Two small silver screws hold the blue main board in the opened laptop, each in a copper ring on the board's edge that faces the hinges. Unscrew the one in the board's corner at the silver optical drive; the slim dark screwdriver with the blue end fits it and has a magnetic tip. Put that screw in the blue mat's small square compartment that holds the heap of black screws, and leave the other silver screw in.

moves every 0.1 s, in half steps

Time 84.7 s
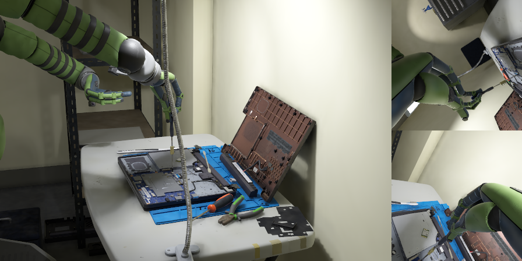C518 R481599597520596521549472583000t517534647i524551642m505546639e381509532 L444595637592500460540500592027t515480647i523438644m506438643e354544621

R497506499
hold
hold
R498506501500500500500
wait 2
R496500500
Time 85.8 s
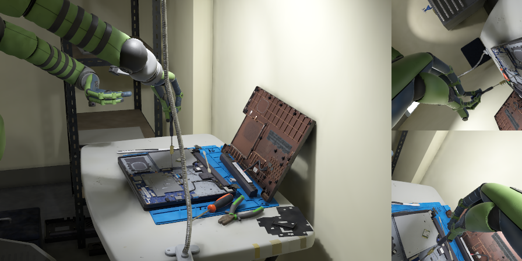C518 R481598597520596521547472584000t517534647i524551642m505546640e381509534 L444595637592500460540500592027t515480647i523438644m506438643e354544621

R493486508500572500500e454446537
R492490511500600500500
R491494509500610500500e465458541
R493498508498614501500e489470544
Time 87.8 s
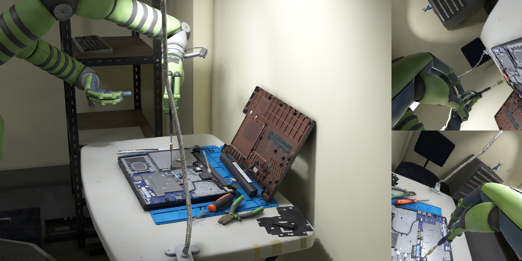C518 R482596599491596473494472404000t517534647i524551642m505546640e414521586 L444595637592500460540500592027t515480647i523438644m506438643e354544621

hold
R496500502
R496502502501500497500e497494506
R495504503e495492512
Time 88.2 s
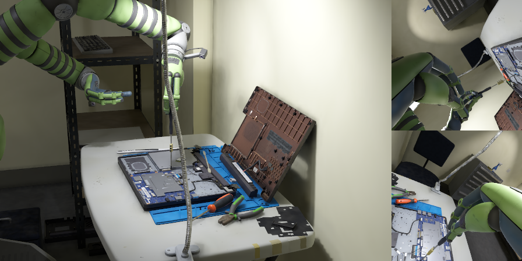C518 R482597599492596473494472404000t517534647i524551643m505546640e414521586 L444595637592500460540500592027t515480647i523438644m506438643e354544621

R496506502e494492514
R497506504e497496515
R498508501e497498515
R498506501e497498515
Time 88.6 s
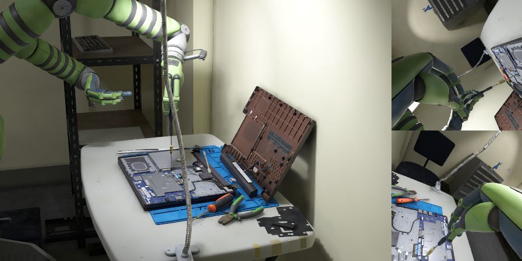C518 R482598599492596473494472404000t517534647i524551643m505546640e413520588 L444595637592500460540500592027t515480647i523438644m506438643e354544621

R498506501e497498515
Re499498512
hold
hold
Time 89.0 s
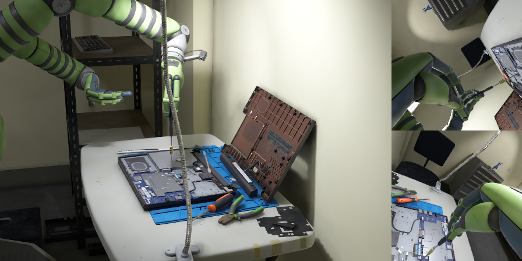C518 R482598599492596473493472404000t517534647i524551642m505546640e412519590 L444595637592500460540500592027t515480647i523438644m506438643e354544621

hold
R496482502e493492508 L499498494500492500500
R497458504e482480514 L499498485500486500500
R495432507500490500500e469464509 L499496471500476500500
R490422512500478500500 L498498465500470500500
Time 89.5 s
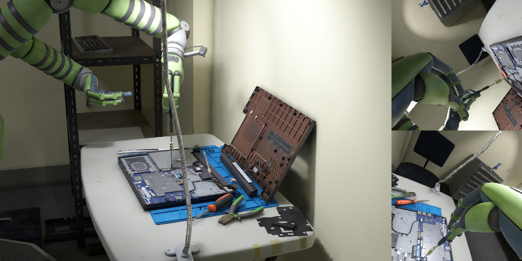C518 R482594599492596473495472404000t517534647i524551643m505546640e410516591 L445595636594500466534500594027t515480647i523438644m506438643e350542619

R488438515500464500500 L498498465500470500500
R484464517500458500500 L497498472500472500500
R485484519500452500500 L498498483
R484492522500452500500
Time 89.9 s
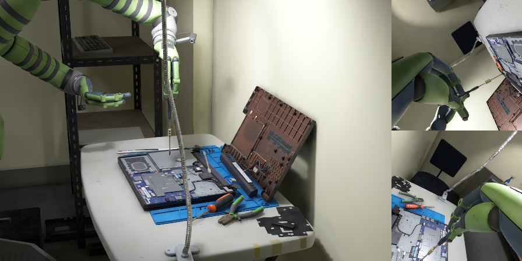C518 R481586601497596472512473405000t517534647i524551643m505546640e403509589 L445595632598500479521500598027t515480647i523438644m506438643e339539615

R484494522500450500500
R484496522501452497500
R483496520501452497500
R483496520502452499500
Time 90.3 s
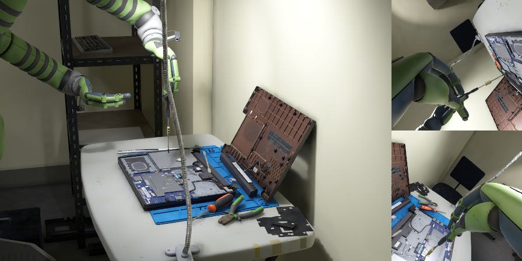C518 R479586604506596472540472412000t517534647i524551643m505546640e397503585 L445595631598500482518499598027t515480647i523438644m506438643e338539615

R483496520500450500500
R483496520500450500500
R483496520500450500500
R485496519500452500500
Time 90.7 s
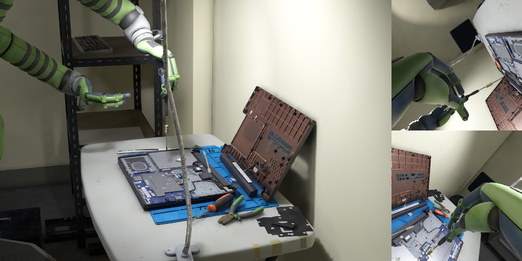C518 R477586608513596475562473427000t517534647i524551643m505546640e390498580 L445595631598500482518499598027t515480647i523438644m506438643e338539615

R485494519500452500500
R485496519502452499500
R485496519502450499500
R485496519502450499500
